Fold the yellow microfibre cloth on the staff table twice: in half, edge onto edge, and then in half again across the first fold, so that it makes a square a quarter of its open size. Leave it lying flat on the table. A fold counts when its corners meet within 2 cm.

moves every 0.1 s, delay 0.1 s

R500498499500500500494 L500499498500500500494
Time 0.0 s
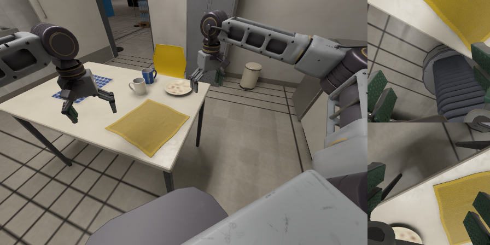C544 R523582392501600500409501459112e603539332 L421583349500600500591500541112e369538263

R498500499502506501500 L503500498502499501500
R496502500504515503483 L509502497504497502483
R495505501506525506500 L515505496506495503500
R494508502507532508500 L520508496507493503500
R494510503507535509489 L522510496508492504489
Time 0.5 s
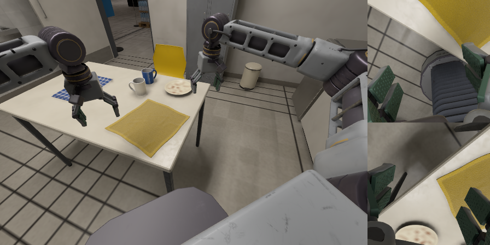C544 R521585393495600507401496485095e606540331 L426585349496600507589500546095e369538263

R492511503505537510500 L523511495509492505500
R492512503503537512484 L524513495509492505484
R491514503501537513500e504503497 L526514495509492505500
R492515503499538514482 L526516495509492506482e513498514
R492516503497537516500 L525516495509492507500e516496516
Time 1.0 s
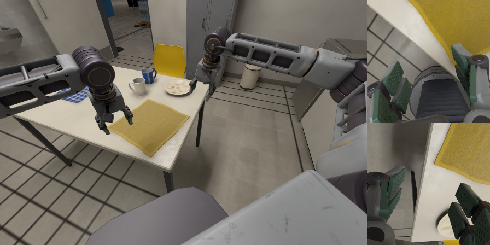C544 R517592395485597520417476550069e610543328 L439593347485597521581500559069e372539266

R493517503497536518484 L524516495508492507484
R493518503497535519500 L523518495507492506500
R492519503497535520491 L523519495507492506491
R492520503496533519500 L523520495507492507500
R493521502495532519497 L523521495507493507497
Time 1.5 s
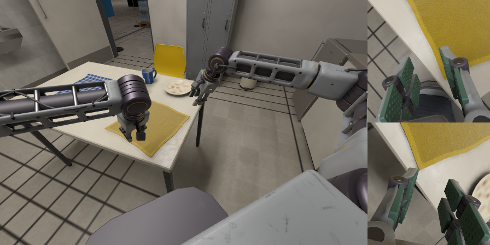C544 R513603397469590530476462589041e614548324 L452603345469590531571500571041e381538275

R493523502492531521500 L524523495507493507500
R492525502489531523500 L524525494507492508500
R492526503487530524500 L523526494506492508500e538510522
R493525503487527523500 L521524495506493507500
R495519502489520518500 L516519496504495505500
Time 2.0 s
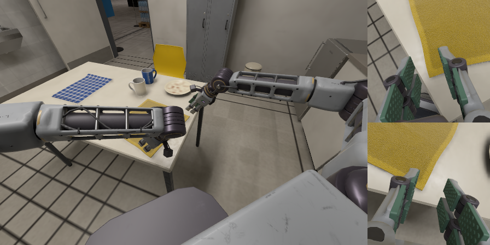C544 R508617399453581535541484590038e617553322 L464617343452580536560500580038e399543287

R497512500492513512500 L510512497503497503497
R498504499496506506500 L504505498
R499500498499502502500 L500500498500499500500
hold
L500498499500500500500
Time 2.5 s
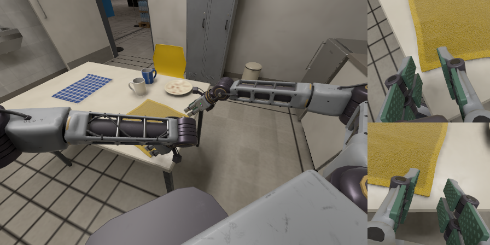C544 R507622400447577536556500583038e618556321 L468622342447577536556500583035e407546291

hold
hold
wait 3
R499497498 L499498497
R499496498
L499498498
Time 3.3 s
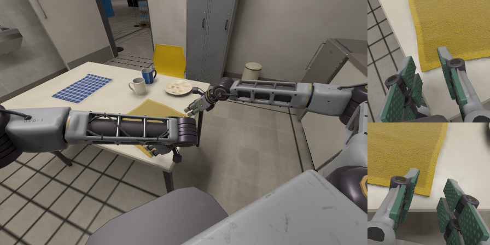C544 R507622400447577536556500583038e618555321 L468622342447577536556500583035e407546291

hold
hold
R491506500 L495506504
R483514501e485500515 L491513509
R479518501e482501517 L488516512
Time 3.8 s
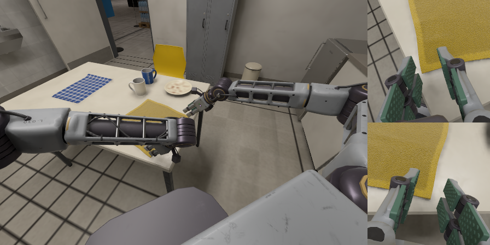C544 R505623400447577536556501583038e617556322 L466624343447577536556500583035e407547291

R481515501e483503515 L488516511
R488515500e488506510 L489514508
R494511500 L491511505
R497508500 L493509503
R499507500501500500497 L494507502
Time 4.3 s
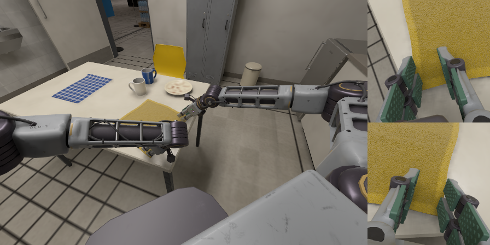C544 R498631401447576536556500583038e610557328 L461632348447576536556500583035e406551290

R499507499500500499508 L495506502
hold
R500507500
R500507500
hold
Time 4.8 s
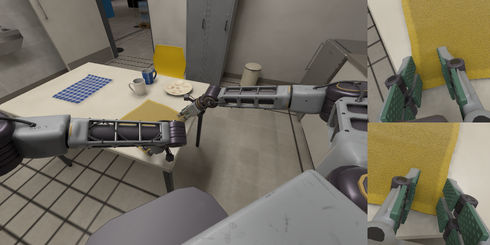C544 R498632402447576536556500583036e609558329 L460632350447577536556500583035e405551291

L498506499
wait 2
R498505496500500500490 L500504501500500500490
R496503493500500500490 L503502504500500500490
R495502491500500500490 L505502506500500500490
R495502491500500499490 L505502505500500500490
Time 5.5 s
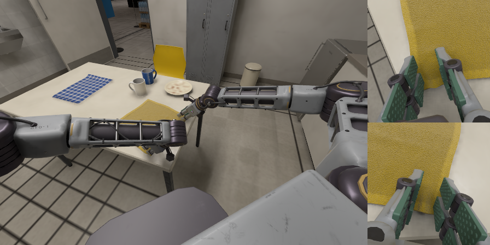C544 R497631401446576536556500583026e609558329 L461632351447577536556500583025e406552291

R497502493500500499490 L503502503500500500490
R499502496500500500492 L501502500500500500491
R500502497500500500494 L501502499500500500493
hold
L500501498500501500495
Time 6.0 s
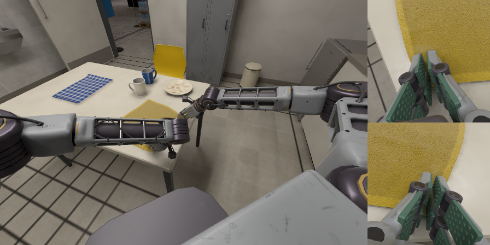C544 R496632399447576537556500583005e610558328 L463632352446576536556500583007e408552292

hold
hold
hold
hold
hold
L500502498
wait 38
R501500498 L500500498
R502490497e498501501 L502490497e502493501
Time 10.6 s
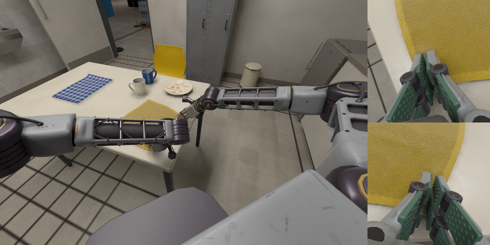C544 R496632399447576537556500583005e610558328 L463632352447576537556500583004e408552291

R503478497e505494497 L503478496e502487501
R502463498 L502464496e497482498
R500454498 L500455497e495482497
R498451499 L498452498e495478496
R498452500 L496453499500499500500
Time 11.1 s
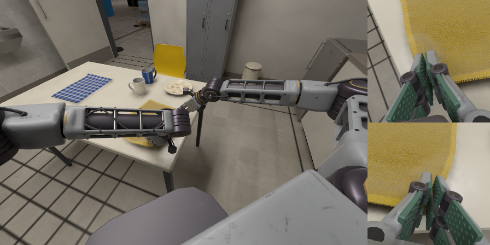C544 R496616398447576537556500583005e613553326 L464616351447577537557500582003e405542290

R498453500 L498453499
R499454499 L499454498e497480495
R500462498 L499463497e501475495
R500473498500499500500 L500475497e505475496
R500486498 L500487498e505485498
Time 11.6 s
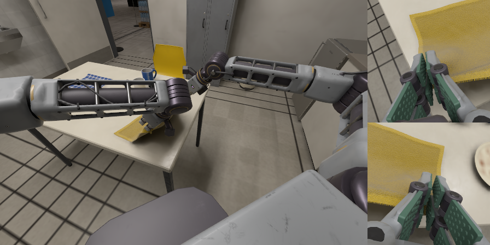C544 R496596398447577537556499583005e614550325 L463595351447577536556500583003e404532287

R500495499
hold
hold
hold
hold
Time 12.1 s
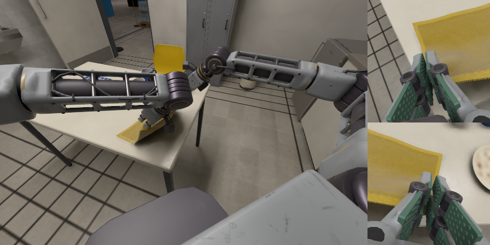C544 R497592398447577536556500583005e614549325 L463593350447577536556500583003e404528286

L500498498
hold
R499499499 L499499498
R492503501500501500500 L492503500500501500500
R483508504500503500500 L483509503500502500500
R473515507500504500500 L474516506500503500500
R469521510500504500500 L468522508500504500500
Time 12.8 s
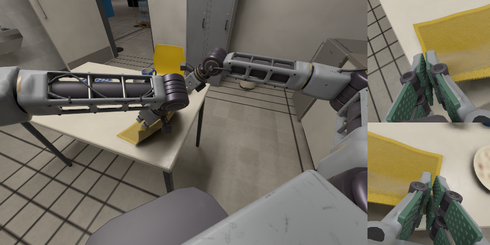C544 R492595399448577537558500582005e608550330 L458595352447577537558500582003e399530285

R469525512 L469526511e483510494
R472528514501501500500 L472528513
R476530515 L476530514
R478532515e472508515 L477532515500501500500
R480533515 L479533514
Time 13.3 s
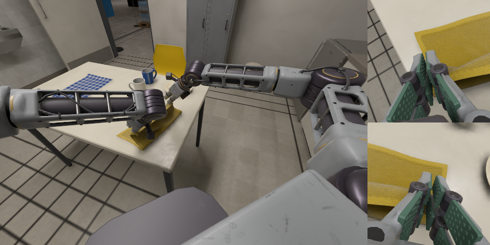C544 R478609406449577538560500580005e597553337 L445609358448577538560500580003e394535283

R481534514 L480533513e500517503
R485529511 L484529510
R490522508 L489522507
R491512507 L490513506
R489505507 L488506508
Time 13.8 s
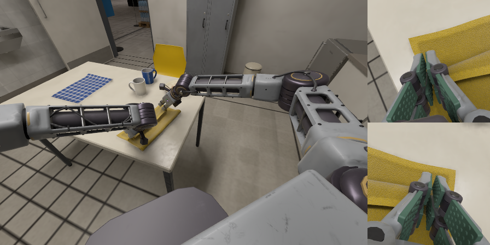C544 R469626413449577538560500580005e585558342 L436626365449577539560500580003e393543283

R487500509 L487501509
R488500508500501500537 L487499508500500500538
R492499505 L492498505
R497498501
hold
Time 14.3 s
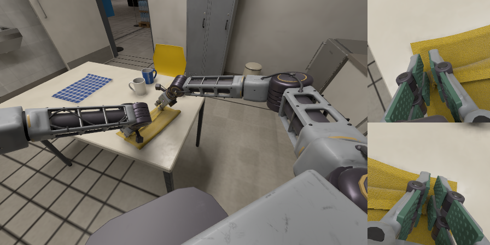C544 R463628417449577539561501579016e578560345 L430628370449577539560500580019e391545283

hold
hold
hold
R496498501 L495498502
R492497505 L491497505e500500500
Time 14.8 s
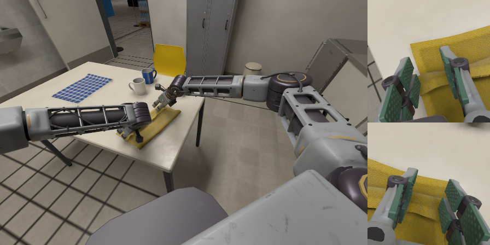C544 R463627418449577539561500579042e577560345 L430628370449577539561500580042e391545283

R490492506 L490493506e499497499
R491486505 L491486505e499495499
R494477502 L494477503e497492497
R498472500 L498472500e498489497
R499477499 L500479499
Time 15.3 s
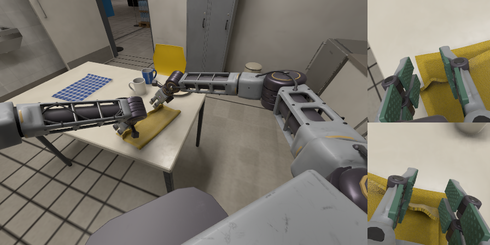C544 R459623420449577539561500579042e574558346 L426623373449577539560500580042e390542281

R500490499 L500491499
R499498499 L499498499
hold
hold
hold
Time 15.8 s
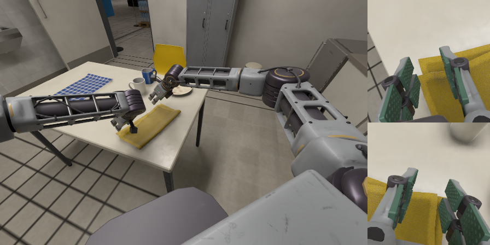C544 R459617421449577539561500579042e574556346 L426617373449577539560500580042e390540281

L500498499500501500500
L500498499495506499500
L499498500489512499503
L499498501484519499500
L500499501481523498500
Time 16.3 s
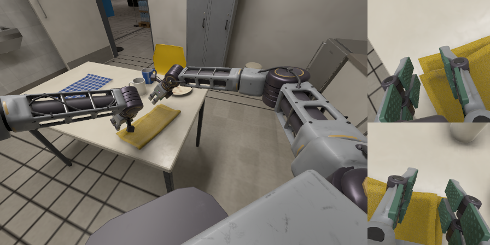C544 R459617421449577539561500579042e574556346 L426617373454581536570508571044e389539280

L500499500481525498500e498501499
L500499500481527498500
L500498501482527498500
L500499501483527498500
L500500501484528497503
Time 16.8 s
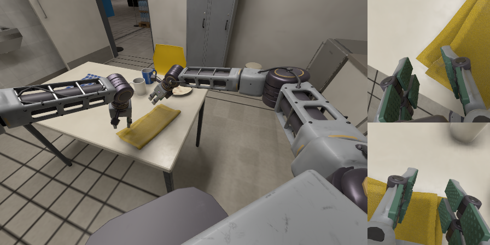C544 R459617421449577539561500579042e574556346 L426617374471593523594523525045e387540279

L500501501485529496504e505509505
L500502501487530495500
L500503500488530493500
L500504500489530491500
L500504501490529491500e507513505
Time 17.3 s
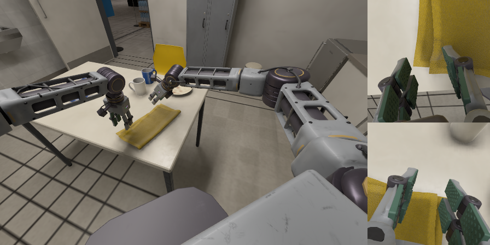C544 R459617421449577539561500579042e574556346 L426619375488599509594514468049e388545280

L500504500492523493500
L500502499495516495500
L500501499498508497500
hold
L500498498
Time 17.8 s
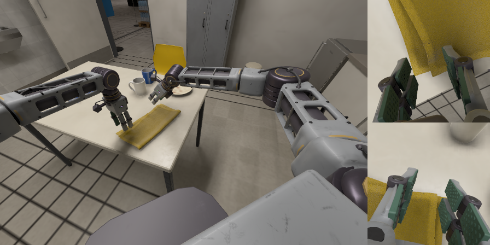C544 R459617421449577539561500579042e574556346 L426621376500600500580500440049e390549282

hold
L499499498500500500497
L500506496499500499500
L501513494499500498493
L501516492499500497500
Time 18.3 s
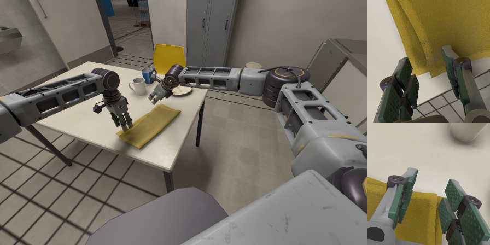C544 R459617421449577539561500579042e574556346 L426623375501600499580499440043e390550282

L500516492499500498500
L500515495499500499500
L500515497
L500512498
L500509499e506504504
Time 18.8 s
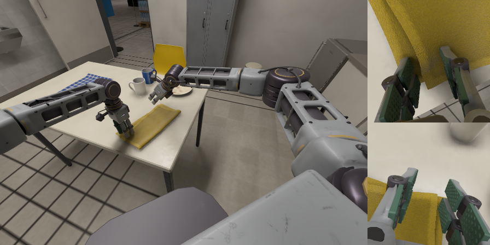C544 R459617421449577539561500579042e574556346 L427632373503600497580496440042e389555281

L500504499
hold
hold
hold
L500501498
L500501498500500500490
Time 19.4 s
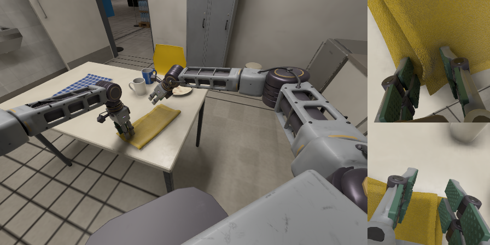C544 R459617421449577539561500579042e574556346 L427634373503600498580496440042e389556282

L502500496501500502500
L504499495503500503490
L504499494503500503490
L505499494501500502490
L505499495500500501490
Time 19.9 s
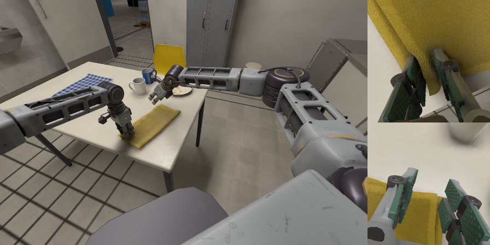C544 R459617421449577539561500579042e574556346 L429634372500600500580500439021e388554281

L505499495
L504499495
L503498496
hold
hold
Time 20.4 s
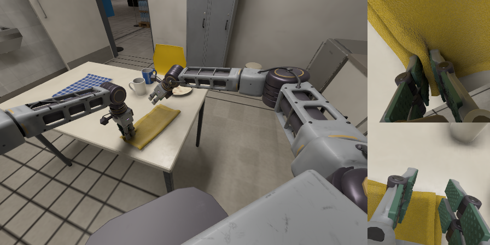C544 R459617421449577539561500579042e574556346 L431633370499600500580501440014e388554281

L500499498500500500493
L500499498500500500493
L500499499501500500493
L499499499501500500495
L499499499500500500495
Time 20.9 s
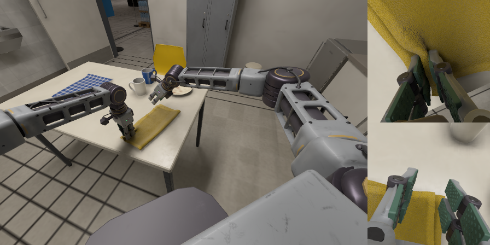C544 R459617421449577539561500579042e574556346 L431633370499600501580501439009e388554281

L499499499500500500495
hold
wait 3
L498499500500500500510
L496500501500500500516
L495500502
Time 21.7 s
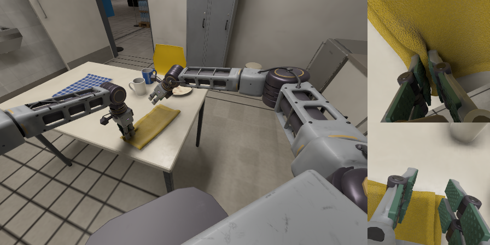C544 R459617421449577539561500579042e574556346 L430633370499600500580501439010e388554281

L495500502500500499514
L494500503
L494500503500500500510
L495500502
L496501501
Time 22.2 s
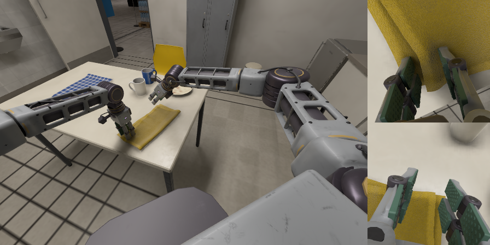C544 R459617421449577539561500579042e574556346 L428634372500600500580500440043e388555281

L498499500503500503500
L500498498505500507500
L501497498506500509500
L501497498507500509500
L500498498505500506500
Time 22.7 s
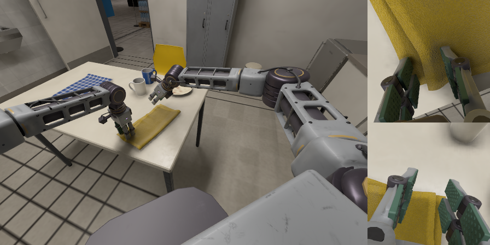C544 R459617421449577539561500579042e574556346 L427633373493600505579509440043e388553281

Le504497503
hold
hold
L500499498504500506500
L501497497508500510500e504490503
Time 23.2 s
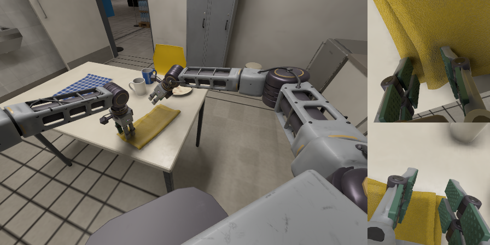C544 R459617421449577539561500579042e574556346 L427633373488599509579515440043e387551281

L502497497506500508500
hold
hold
hold
L498501499496500494500
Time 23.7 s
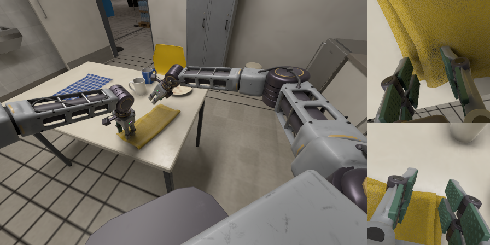C544 R459617421449577539561500579042e574556346 L428632372478596516577527442043e388547281

L497503500491500488500
L497505501489500485500
L498505500490500486500
L499503499494500491500
L499502499498500497507
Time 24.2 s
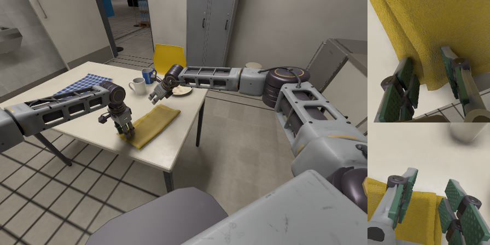C544 R459617421449577539561500579042e574556346 L427633373497600502580504440043e388553281

L498501500
L497501501500501500513
L497501501
L498501500
L499500499502500503500
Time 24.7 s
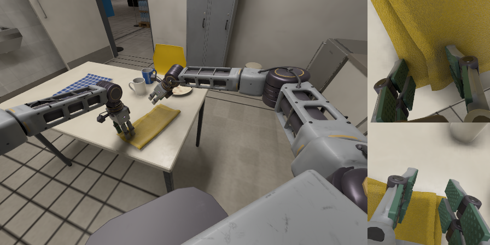C544 R459617421449577539561500579042e574556346 L426634374500600500579500439057e389555281

L500499498504500505500
L500498498505500507500
L500498498505500507500e501492501
L500499498504500505500
hold
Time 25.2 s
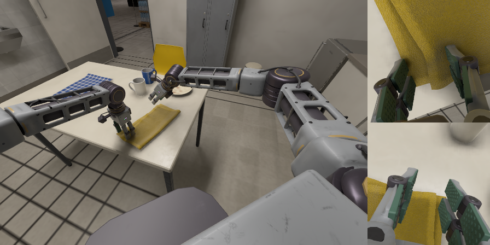C544 R459617421449577539561500579042e574556346 L426633374492600506579510440056e388552281

hold
hold
L502500497500500500487
L504499495500500501476
L506499493501500502500
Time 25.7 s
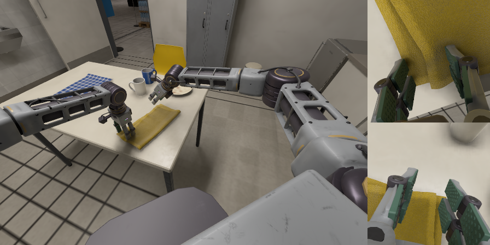C544 R459617421449577539561500579042e574556346 L427633373491599507579512440053e388551281

L506499493503500504476
L506499494504499505500
L505498494504500505500
hold
L501499498501500501500
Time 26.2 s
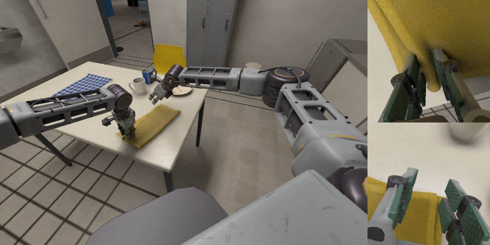C544 R459617421449577539561500579042e574556346 L430632371484598512578520441023e387549280

hold
hold
L502499497500500500490
L504498495
L504497495
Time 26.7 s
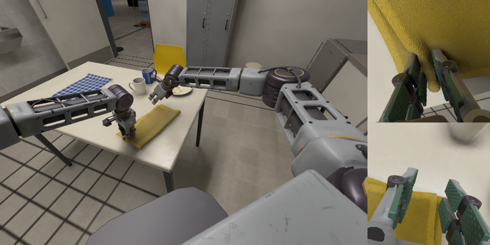C544 R459617421449577539561500579042e574556346 L431632370484598513578521441015e388549280

hold
L501498498
L500499498500500500493
L500499498500500500493
hold
